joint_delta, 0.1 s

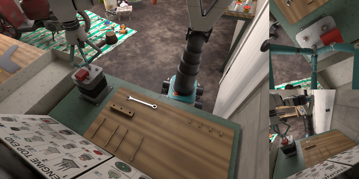R joints 89 82 -77 113 93 -98 101, 477 -491 185, 0 0 -100, 34 -94 0, 5, tips 0 -8 167, 8 6 167, -7 4 166. Torso joints 317. Base. Camera 905 -74 662, -57 -25 -78, -32 94 -7

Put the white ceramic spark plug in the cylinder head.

R498500499500499503499495t500506497i493494497m508496496 B500500500
